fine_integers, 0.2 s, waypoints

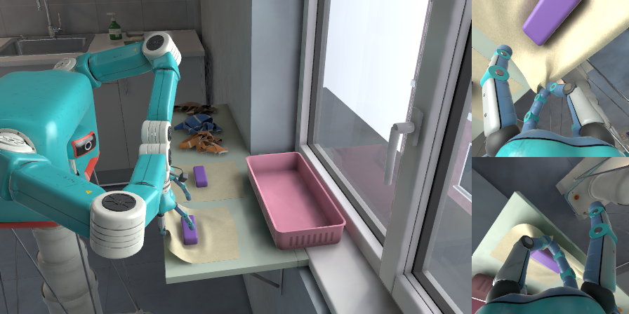R 343 -175 75, 0 -1 -100, -9 100 -1, 0, tips 0 -8 123, 76 0 122, 0 4 122, -76 0 122. L 333 -32 75, -1 1 -100, 9 -100 -1, 0, tips 0 1 121, 75 0 122, 0 -7 123, -81 0 120. Base. Camera 465 -1093 768, 7 88 -47, 100 -8 -1
34277,-17502,7489,1456,-31363,85,0,0,-806,12254,7561,0,12210,0,417,12201,-7568,0,12205,33264,-3151,7455,-31301,-1469,213,0,0,69,12059,7503,0,12157,0,-746,12272,-8063,0,12021,0,0,0

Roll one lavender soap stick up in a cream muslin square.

35621,-17430,8354,1468,-31370,95,0,0,1226,10743,7630,0,12156,0,-2376,9826,-7636,0,12152,34607,-3079,8222,-31302,-1479,206,0,0,-1641,10747,7513,0,12149,0,2214,9863,-8540,0,11674,-7,0,0
